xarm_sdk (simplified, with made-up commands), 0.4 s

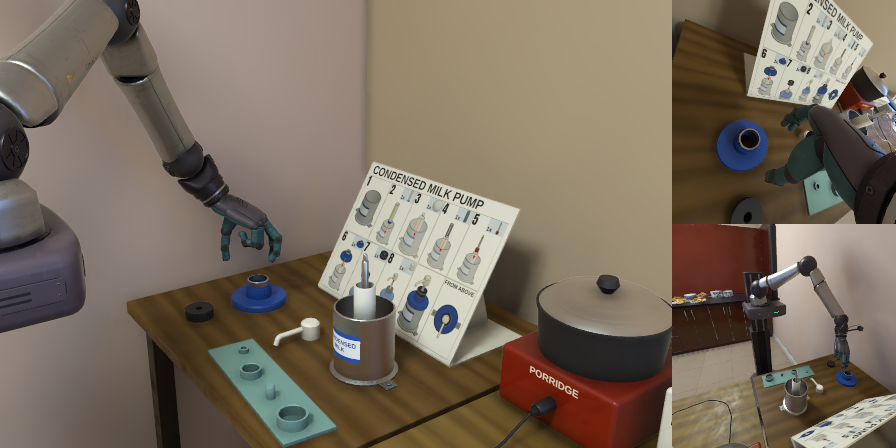R 572 327 123, 2 3 -100, 83 -56 0, 76, tips 15 1 125, 24 92 126, 6 93 125, -10 40 66, -22 39 60. Base. Camera -54 -857 644, 55 77 -33, 81 -58 0
arm.set_servo_cartesian([572.5, 326.6, 123.0, 179.9, -2.4, 56.1])
arm.set_gripper_position(675)
arm.move_thumb(15.1, 0.9, 124.8)
arm.move_index(23.8, 91.7, 125.6)
arm.move_middle(6.2, 92.5, 125.2)
arm.move_ring(-9.7, 40.2, 66.4)
arm.move_little(-21.6, 39.3, 59.8)
base.move(0.0, 0.0, 0.0)

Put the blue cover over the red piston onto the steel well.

arm.set_servo_cartesian([607.1, 353.9, 102.5, 180.0, 0.2, 58.6])
arm.set_gripper_position(674)
arm.move_thumb(15.3, 0.9, 124.8)
arm.move_index(23.9, 91.8, 125.6)
arm.move_middle(6.2, 92.6, 125.2)
arm.move_ring(-9.7, 40.3, 66.6)
arm.move_little(-21.4, 39.3, 59.9)
base.move(-0.1, 0.0, 0.0)
